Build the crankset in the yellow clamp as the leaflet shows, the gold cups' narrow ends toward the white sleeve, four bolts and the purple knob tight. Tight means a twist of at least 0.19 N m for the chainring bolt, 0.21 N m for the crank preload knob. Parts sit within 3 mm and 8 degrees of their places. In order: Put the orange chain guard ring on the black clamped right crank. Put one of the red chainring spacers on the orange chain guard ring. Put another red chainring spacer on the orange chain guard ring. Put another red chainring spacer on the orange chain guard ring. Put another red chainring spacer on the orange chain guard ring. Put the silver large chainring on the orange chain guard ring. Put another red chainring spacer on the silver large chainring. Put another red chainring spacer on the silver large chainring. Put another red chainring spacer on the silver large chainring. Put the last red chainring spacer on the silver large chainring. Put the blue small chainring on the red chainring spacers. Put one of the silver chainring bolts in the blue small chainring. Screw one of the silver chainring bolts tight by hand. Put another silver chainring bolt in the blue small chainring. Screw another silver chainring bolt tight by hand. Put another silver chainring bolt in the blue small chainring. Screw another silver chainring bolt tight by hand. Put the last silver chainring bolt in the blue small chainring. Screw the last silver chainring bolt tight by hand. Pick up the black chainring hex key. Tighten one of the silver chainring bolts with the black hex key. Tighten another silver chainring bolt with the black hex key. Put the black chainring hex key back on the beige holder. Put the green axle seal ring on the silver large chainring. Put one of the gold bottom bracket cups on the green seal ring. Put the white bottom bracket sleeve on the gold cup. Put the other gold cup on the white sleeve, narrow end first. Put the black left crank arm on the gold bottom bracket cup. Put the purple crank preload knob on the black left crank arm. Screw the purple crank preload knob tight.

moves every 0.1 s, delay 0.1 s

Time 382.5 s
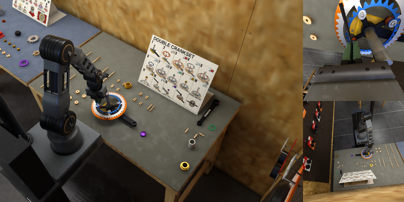C551 R432804492500600500596500474004e416680452

R501502501500507500500
R501502501500507500500
R501501501500508500500
R500500501500498500500
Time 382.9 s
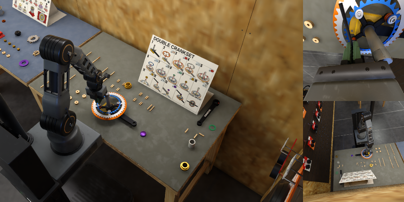C551 R432804491500600500594500465004e416680452

hold
hold
hold
hold
R500500501500494500500
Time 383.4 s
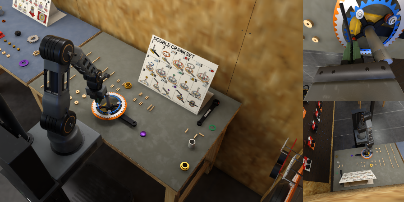C551 R432804492500600500595500469004e416680452

R500500501501488501500
R500500500501491501500
R500499500
R500497500
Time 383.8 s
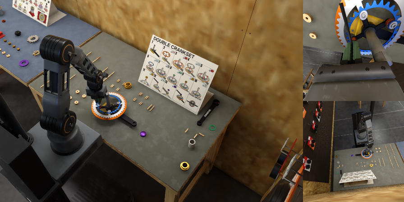C551 R432804492499600501598501480004e416680452

R500495500
R500493500
R500492501500498500500
R499494507500491500500
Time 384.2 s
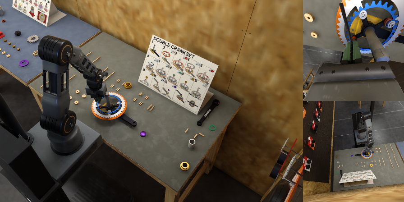C551 R432801492499600501598501480004e415679450

R499496514500482499500
R504498523499468499500
R510499529500458500500
R517500527500455500500
